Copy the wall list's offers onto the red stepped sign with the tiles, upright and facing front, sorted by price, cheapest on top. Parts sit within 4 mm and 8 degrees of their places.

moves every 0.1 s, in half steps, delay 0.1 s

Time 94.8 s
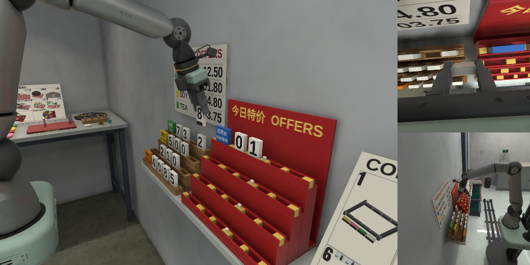C516 R504537426529594518553500415035e404462386

R544486407
R549488410
R553488413
R558486418
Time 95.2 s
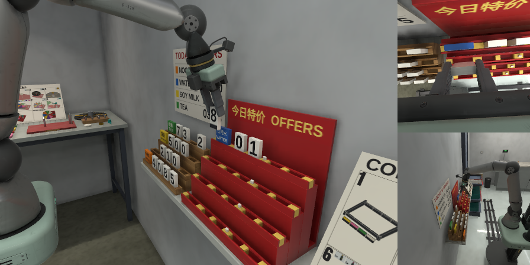C516 R514534406529594518553500415035e408462382

R565486421
R570488426
R573490430
R573500432
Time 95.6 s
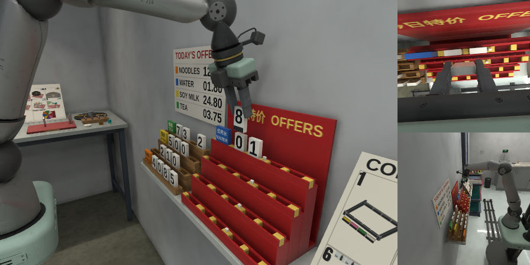C516 R531530387528594518553500415035e424468379

R573512432
R561530444
R538548465
R519552482
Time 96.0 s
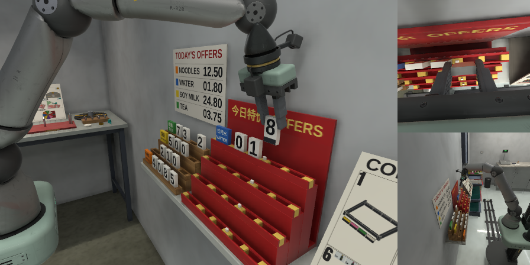C516 R543535376528594518553500415035e435475376

R507544493
R500528500
hold
hold
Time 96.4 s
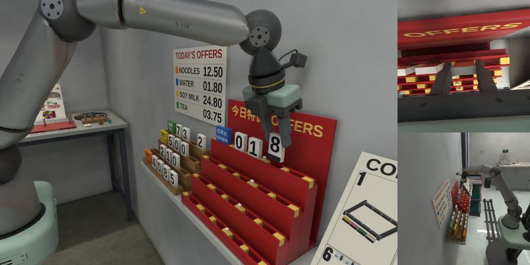C516 R544543374529594518553500415035e438477375

R500500500
hold
R500504500
R500510500
R500520500
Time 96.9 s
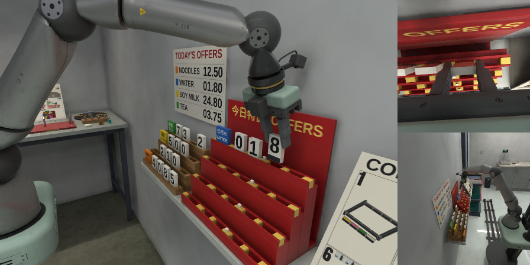C516 R544544374529594518553500415035e438477375

R500526500
R500524500
R500518500
R500512500
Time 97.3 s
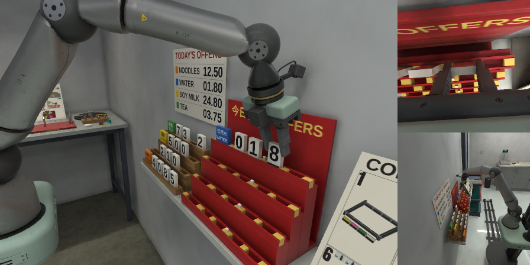C516 R544549374529594518553500415035e439478375

R500506500
hold
hold
R500500500500500500510
R500500500500500500509
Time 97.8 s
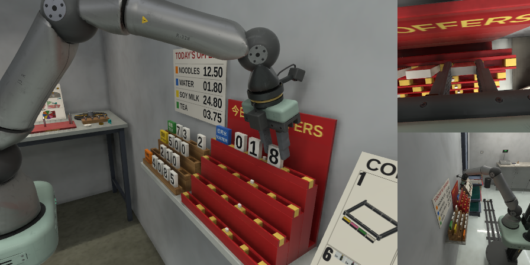C516 R544550374529594518553500415035e439478375

hold
hold
R500486500
R500460500
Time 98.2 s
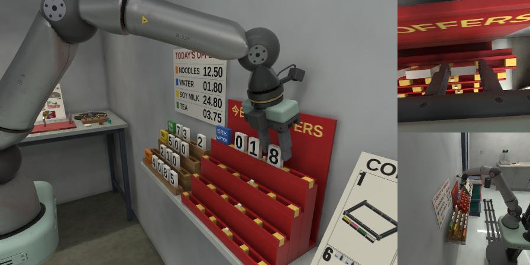C516 R544550374529594518553500415044e439478375

R498434502
R497414505
R485418521
R464442547
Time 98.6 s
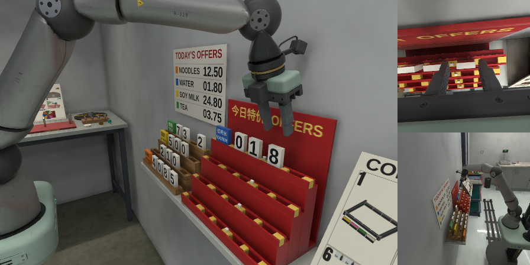C516 R544534375529594518553500415044e437477375

R448472570
R439498578
R439516580
R439522580
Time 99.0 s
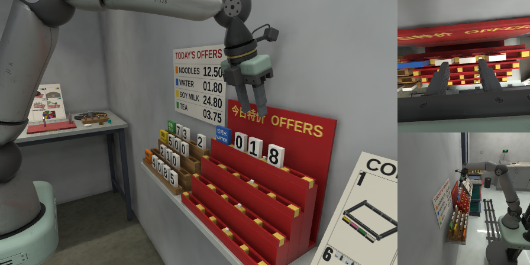C516 R532530390529594518553500415044e426470379

R439524580
R437524580
R437524578
R439524578
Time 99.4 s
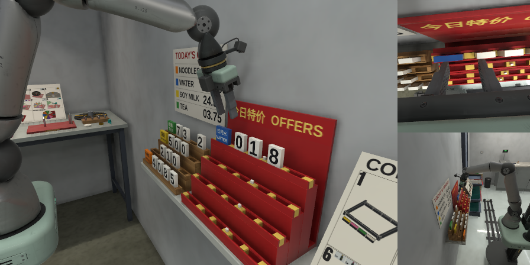C516 R516536410529594518553500415044e412464384

R439524580
R439524580
R439524578
R439528578
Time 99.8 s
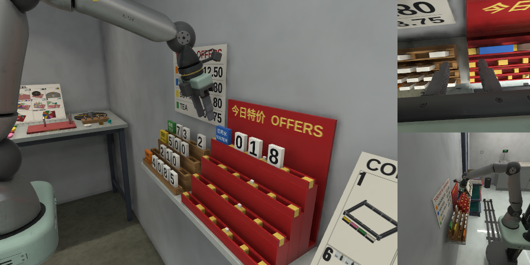C516 R504541426529594518553500415044e406462385

R443534575
R446546573
R454562559
R469578540
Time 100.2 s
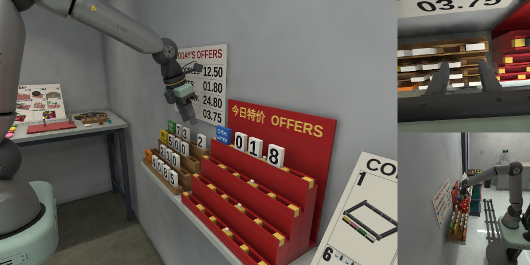C516 R492550442529594518553500415044e402461388

R484584521
R494580509
R498566500
R500546500
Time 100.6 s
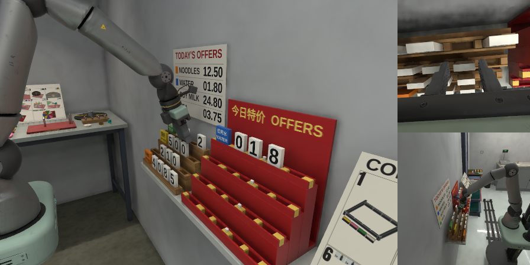C516 R488569446529594518553500415044e408464394

R500528500
hold
hold
hold
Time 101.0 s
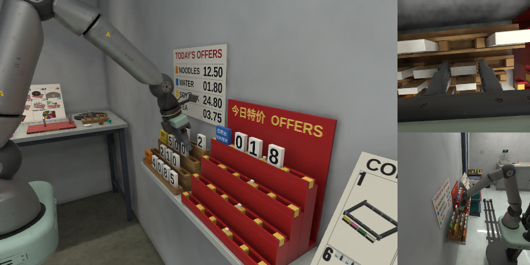C516 R488573446529594518553500415044e410465395

hold
R500500500500500500482
hold
hold
hold
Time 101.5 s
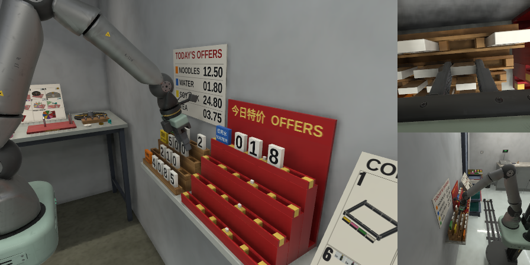C516 R488573446529594518553500415035e410465395

R500496500
R500474500
R501448496
R509428480
